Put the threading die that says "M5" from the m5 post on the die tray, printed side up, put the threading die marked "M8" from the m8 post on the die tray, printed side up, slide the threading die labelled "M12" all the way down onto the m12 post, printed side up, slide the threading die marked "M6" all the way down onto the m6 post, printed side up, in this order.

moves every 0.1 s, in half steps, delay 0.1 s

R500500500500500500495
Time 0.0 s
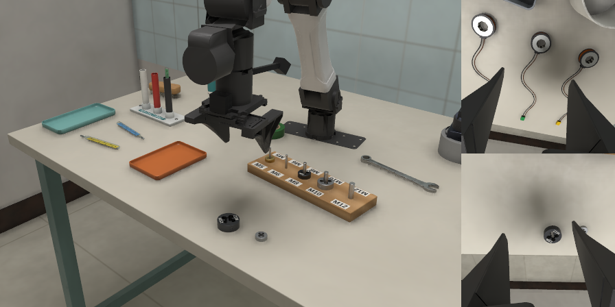C526 R506594447501600500584499445075 L630595367499600501584501446075

R496500509499502502500
R492498523494502508491
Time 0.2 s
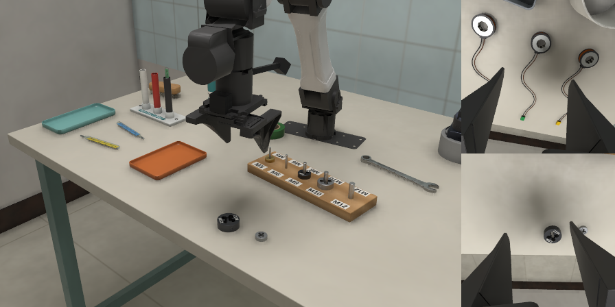C526 R506594447501600500584499445070 L629595367499600501584501446075

R498502548492504510500
R510504576492506510488
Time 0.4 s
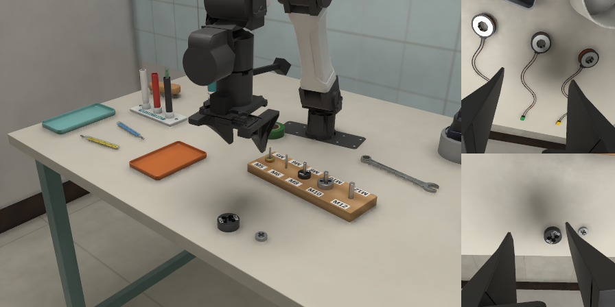C526 R506594448501600500583499445061 L630595367499600501584501446075

R520508598491508513500
R530518612492508510493
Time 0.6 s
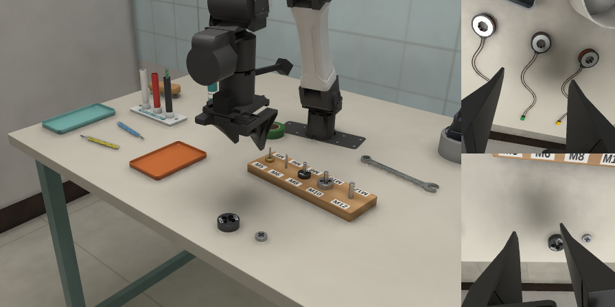C526 R508595453501600500582499443049 L630595367499600501584501446075

R536534613494508510500
R536546606498508507496
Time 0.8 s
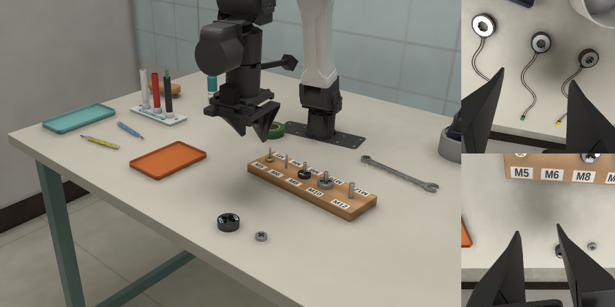C526 R511596461499600499581500441042 L630595367499600501584501446075

R529548587499506504500
R520544567
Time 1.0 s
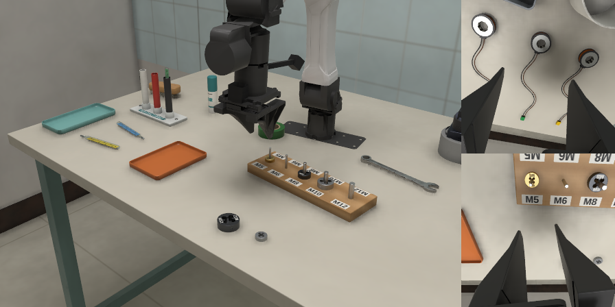C526 R515599470500600500580500440038 L630595367499600501584501446075

R510536545497504505500
R504526530
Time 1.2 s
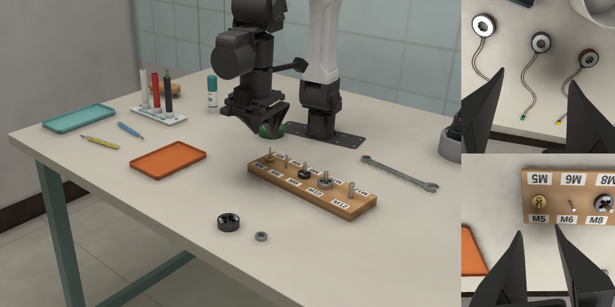C526 R517602475500600501579500438038 L630595367499600501584501446075

R500518516497500505500
hold
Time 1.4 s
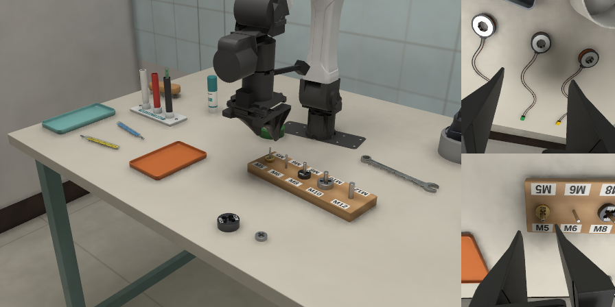C526 R518604477500600501578500438038 L630595367499600501584501446075

hold
hold
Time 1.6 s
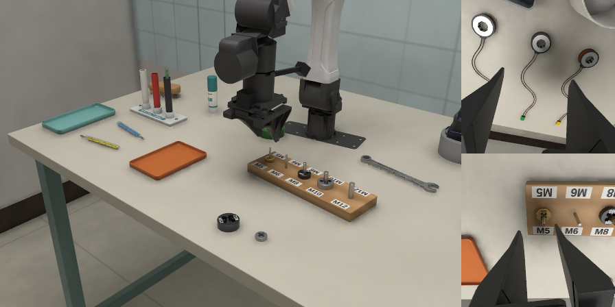C526 R518605478500600501578500438038 L629595367499600501584501446075

R494506502
R500522492496504499500
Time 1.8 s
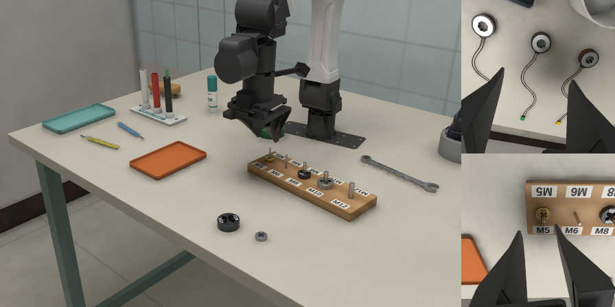C526 R518605477500600500578500438038 L630595367499600501584501446075

R506540484495508495500
R508556483494510493500
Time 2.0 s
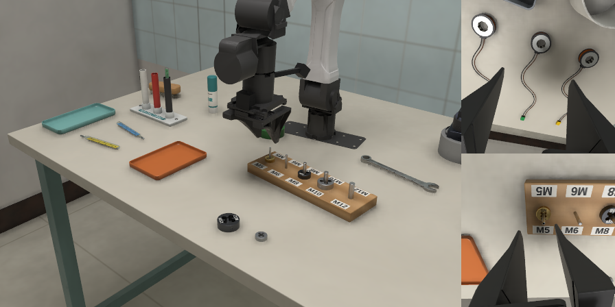C526 R518605477500600500578500438038 L630595367499600501584501446075

R509568487496512491500
R511570493499510490500
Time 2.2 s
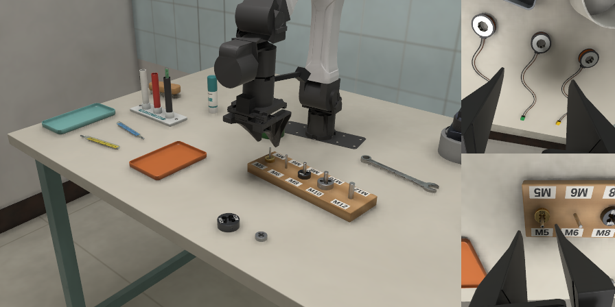C526 R518608477501600499577499437038 L629595367499600501584501446075

R510562497499508490500
R506546498
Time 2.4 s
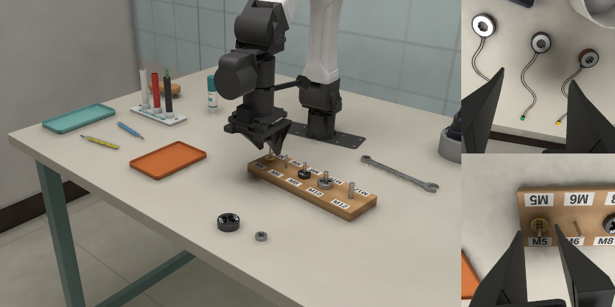C526 R519612477503600500576498436038 L630595367499600501584501446075

hold
hold
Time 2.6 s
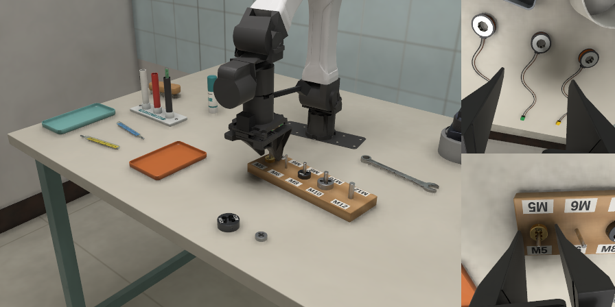C526 R520615477505600500576497435038 L630595367499600501584501446075

R501514498498504499476
R502514499
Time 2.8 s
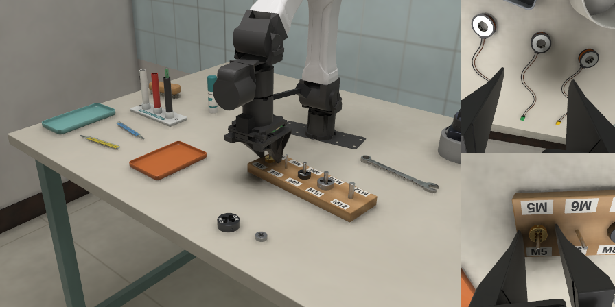C526 R519616477504600499576496435037 L630595367499600501584501446075

hold
hold
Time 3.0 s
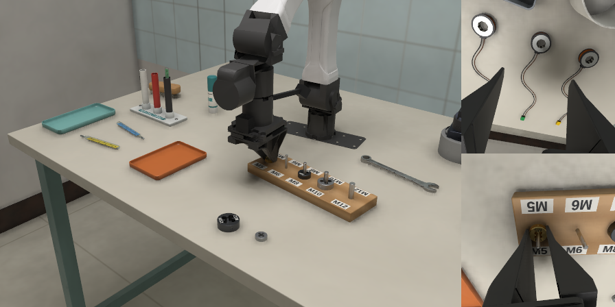C526 R519616476504600499576496435019 L630595367499600501584501446075

R503480510504502499500
R498446515504498501494
R493422514502492501500
R480404511499484504500
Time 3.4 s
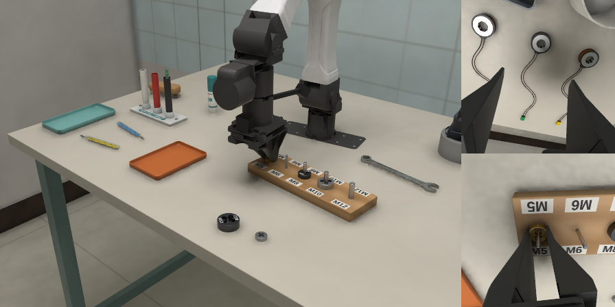C526 R520615477505600500576496435019 L630595367499600501584501446075

R450414515499476504500
R420438525501468502500
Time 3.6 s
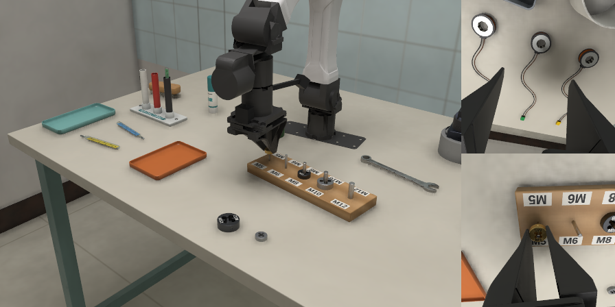C526 R519609477504600499577496436019 L629595367499600501584501446075

R388466540504464499500
R366486550505460497500
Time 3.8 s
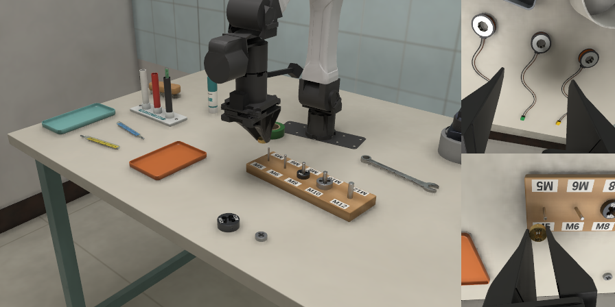C526 R514604477502600497580497440019 L630595367499600501584501446075

R351498554505456497500
R342502552504454499500
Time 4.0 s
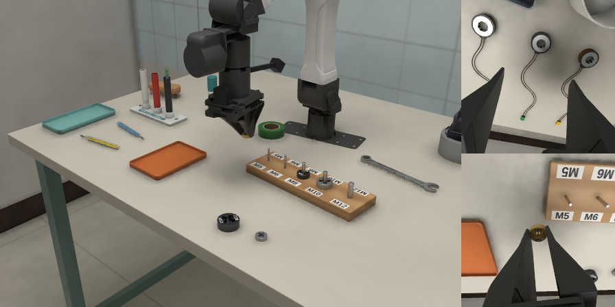C526 R503603481504600499583496445019 L630595367499600501584501446075

R333506548499454504500
R332518545498454507500
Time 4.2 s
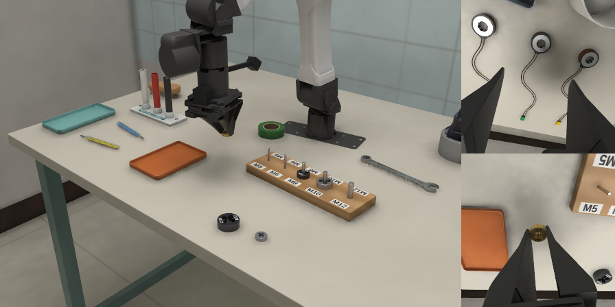C526 R495604483504600499586496449019 L630595367499600501584501446075

R337540539498456509500
R354564535498460509500
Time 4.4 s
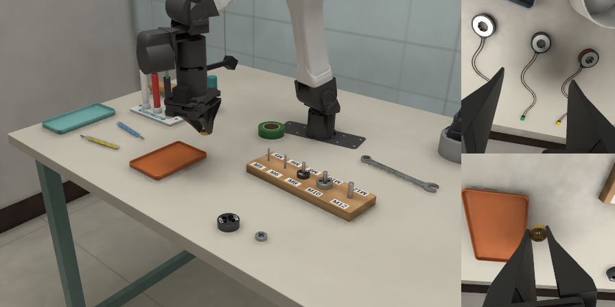C526 R484604486502600498590497456019 L630595367499600501584501446075

R394586528499466504500
R434596524502472499500
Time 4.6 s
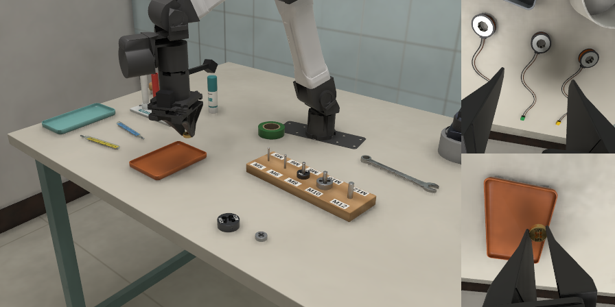C526 R475608488502600498593497462019 L630595367499600501584501446075

R465588516502478499500
R484574510502484499500
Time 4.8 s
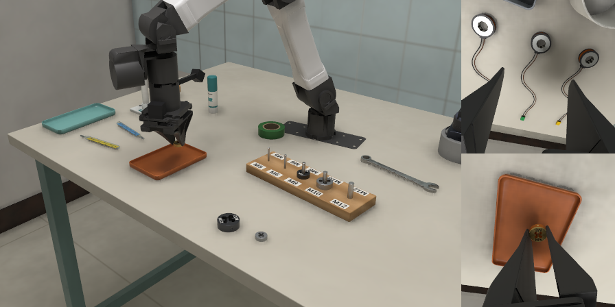C526 R471614490503600498594497467019 L630595367499600501584501446075

R497560511503488497500
R500546508
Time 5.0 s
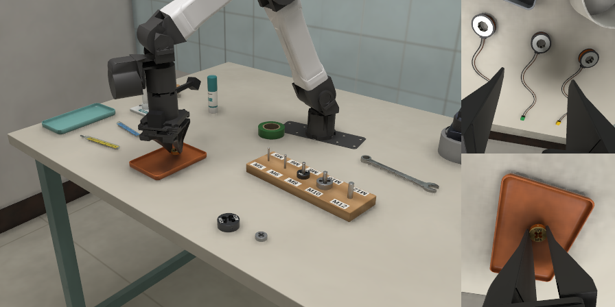C526 R470618490503600498596497471019 L629595367499600501584501446075

hold
hold
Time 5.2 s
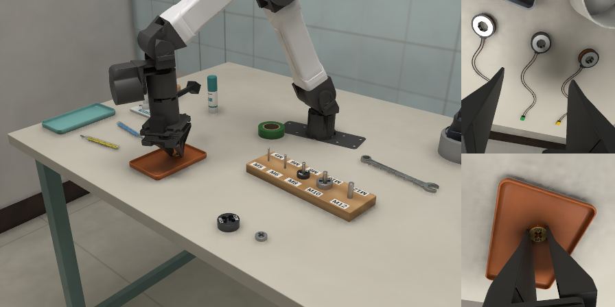C526 R471620491504600499596496472019 L630595367499600501584501446075

R497524505502498499510
R497524505502498499505
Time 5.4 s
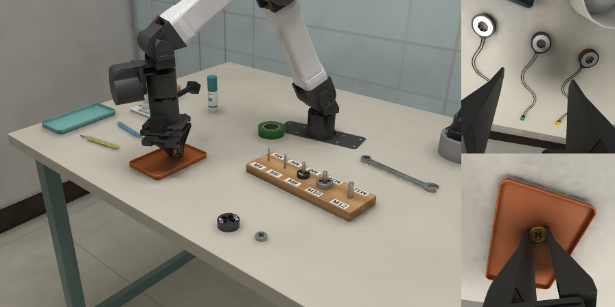C526 R471620490504600499596496472020 L630595367499600501584501446075

R498524507
hold
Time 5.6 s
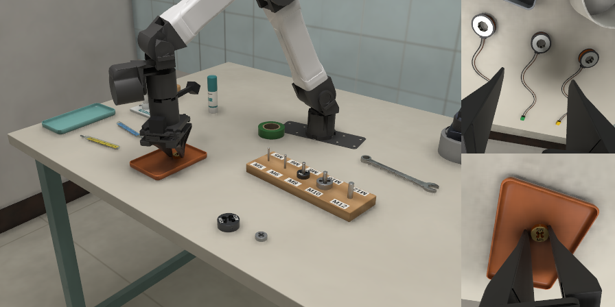C526 R470620490503600499596497472024 L630595367499600501584501446075

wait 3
R510482497499494498500
R519442487497490497513
R531412477496486499500
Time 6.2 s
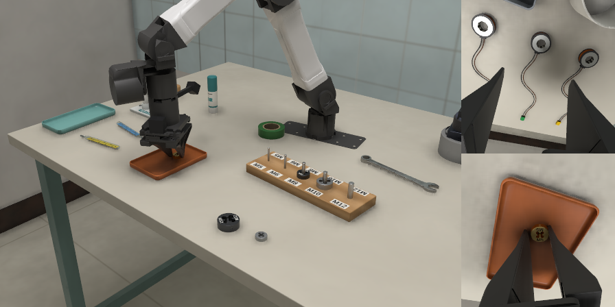C526 R470620490503600499596497472024 L630595367499600501584501446075

R547388467494484502503
R575388453493482504500
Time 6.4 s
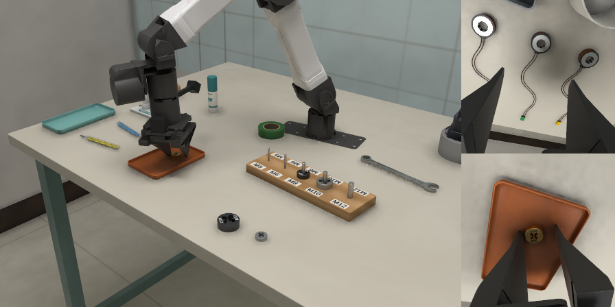C526 R473618490506600500596494474037 L630595367499600501584501446075

R607406443493482504500
R634440437496482501500
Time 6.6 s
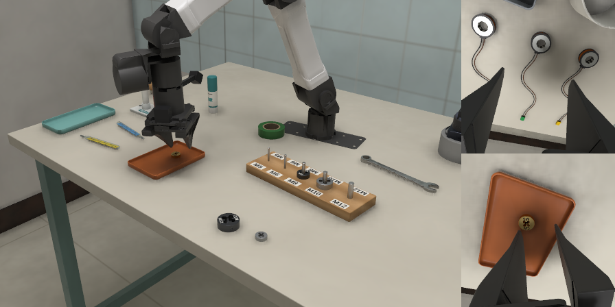C526 R474612488504600498597496477037 L630595367499600501584501446075

R653474437499482496500
R663494442500482492503
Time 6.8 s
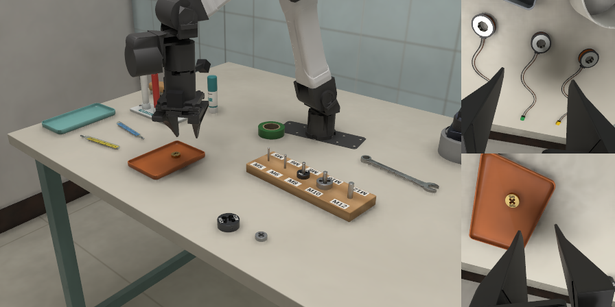C526 R480605483500600496599500484037 L630595367499600501584501446075

R659500443500484494500
R654498443499484496500
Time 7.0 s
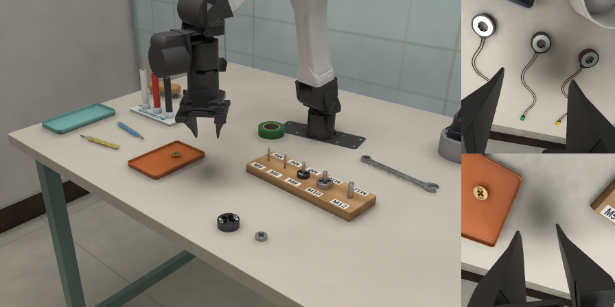C526 R491604478502600497599498490040 L629595367499600501584501446075

R651496439499484498500
R649498438499482498500
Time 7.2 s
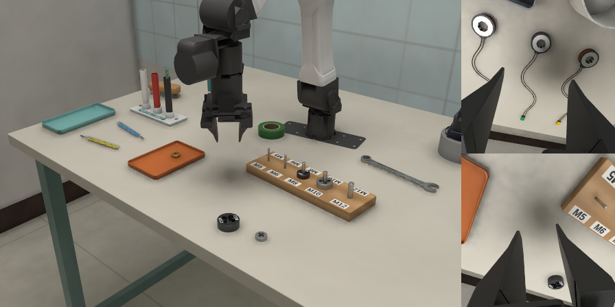C526 R501605474503600497600496496040 L630595367499600501584501446075

R646504441499482498500
R633514448501484498503
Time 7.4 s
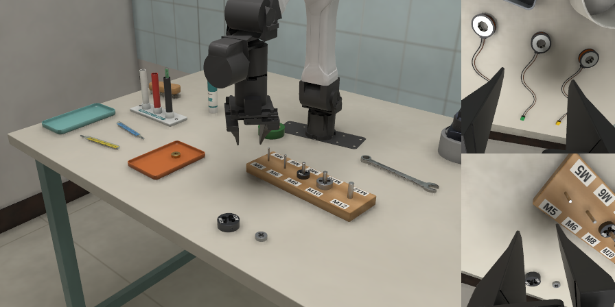C526 R511604470504600498600496503040 L630595367499600501584501446075

R621522456503486497500
R598524464504488499500
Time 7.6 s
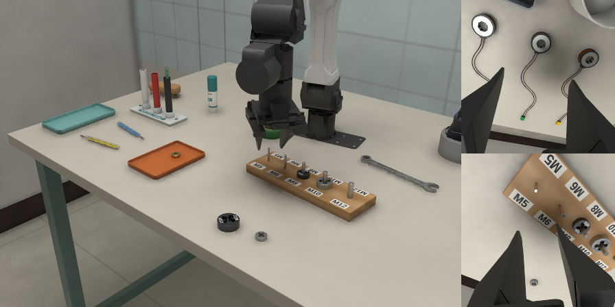C526 R521605466505600499599495509043 L629595367499600501584501446075

R577524471504492499500
R555524481504496499500
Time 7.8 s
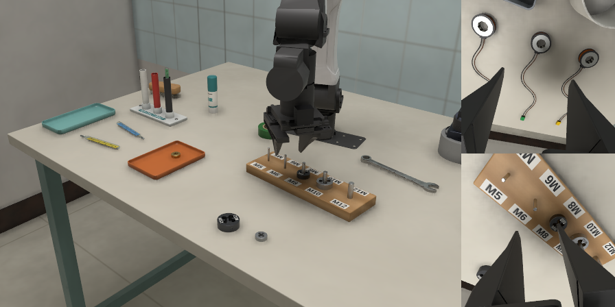C526 R528605463505600500599495514043 L629595367499600501584501446075

R537522490
hold
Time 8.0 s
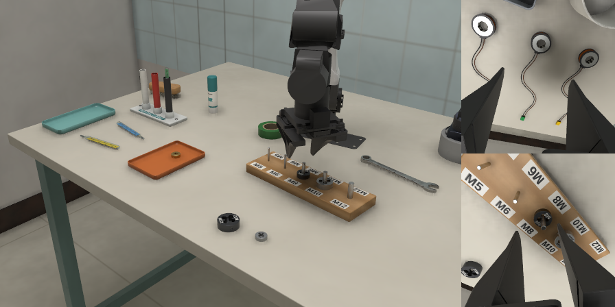C526 R533606461505600500598495517043 L630595367499600501584501446075

R512514499
hold
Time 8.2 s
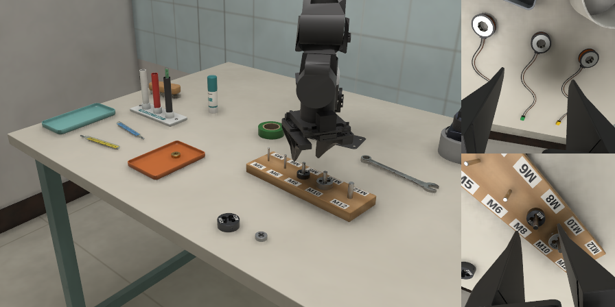C526 R535607460505600501598495518043 L630595367499600501584501446075

hold
R491532498501500502500
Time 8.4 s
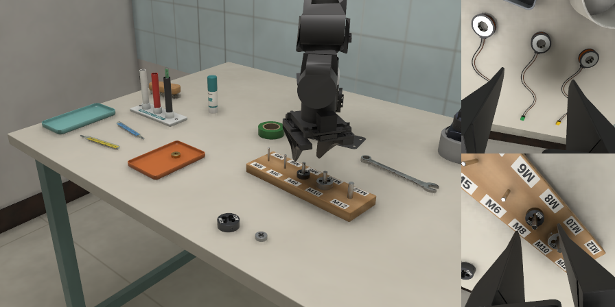C526 R535607460505600500598495517043 L630595367499600501584501446075

R480550495499500504500
R478564502502500506500
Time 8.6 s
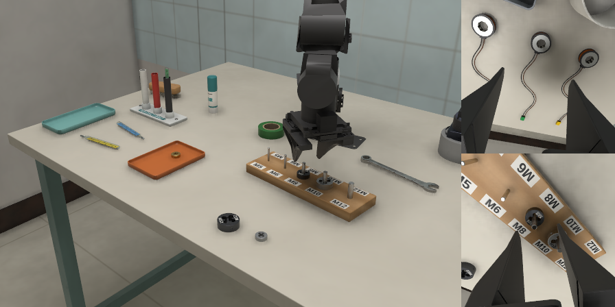C526 R535607460505600500599495517043 L630595367499600501584501446075

R481568507505500505500
R483556507
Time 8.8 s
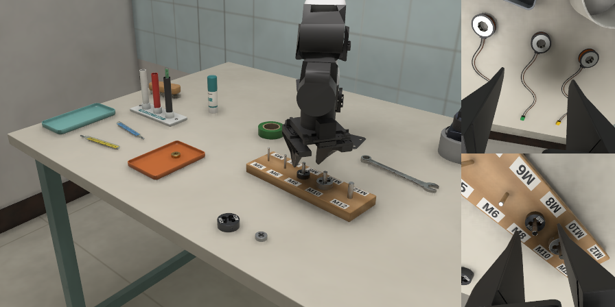C526 R534611461505600501599495516043 L630595367499600501584501446075

R488540503
hold
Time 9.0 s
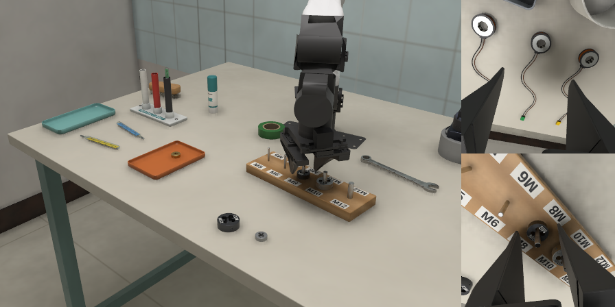C526 R534615461504600503599495516043 L630595367499600501584501446075

R491518498499500502476
hold
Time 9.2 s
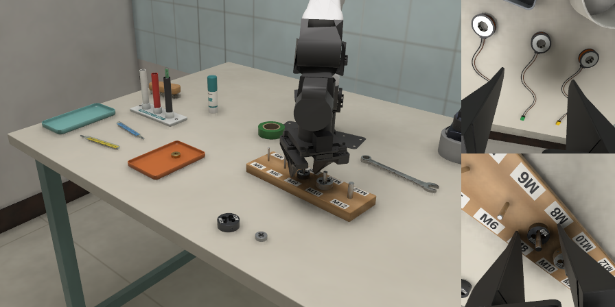C526 R533616461504600502599496516041 L630595367499600501584501446075

R492514502
R493514504
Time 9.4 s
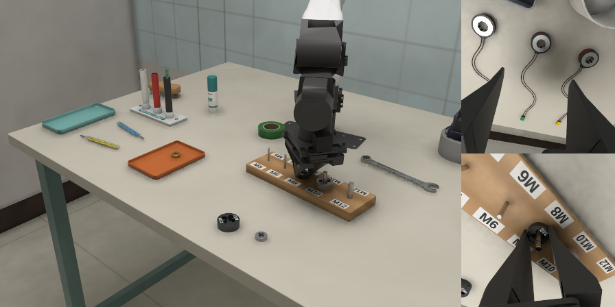C526 R533616461504600501599496516024 L630595367499600501584501446075

hold
R493514504502500501494
hold
R493508504
R492478510
R491442513503498503500
R488416509501494504500
R480398503497490505500
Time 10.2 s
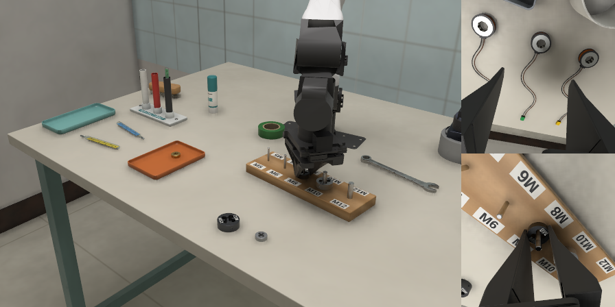C526 R533615461504600502599496516024 L630595367499600501584501446075

R453404508495490505500
R421428521
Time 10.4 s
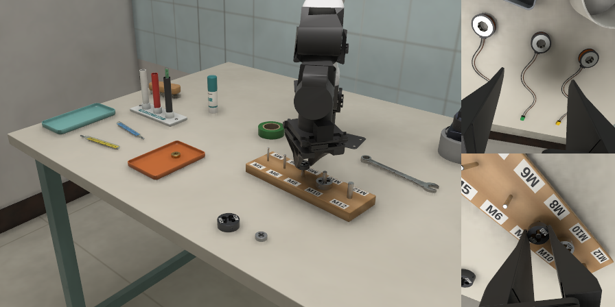C526 R533609461504600502598496517024 L629595367499600501584501446075

R388458538501494502500
R363484555506496500500
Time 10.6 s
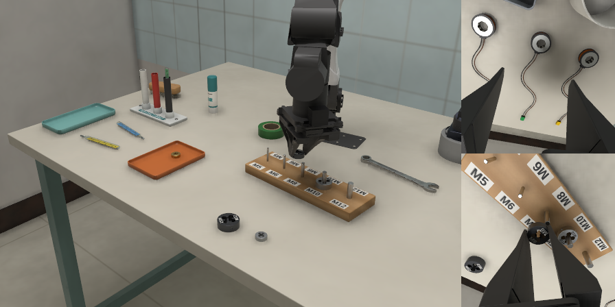C526 R529604461503600499598497518024 L630595367499600501584501446075

R352492560506496500500
R346496557506494498500
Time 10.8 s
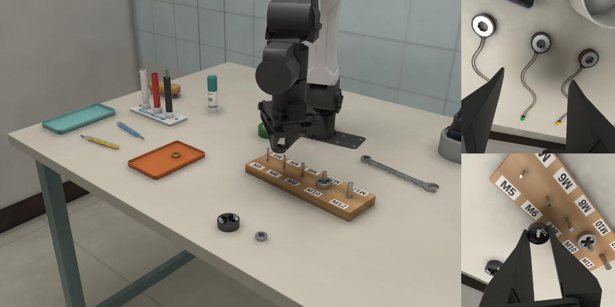C526 R520603465503600500599497515024 L630595367499600501584501446075

R343500554506494498500
R343500554504494499500
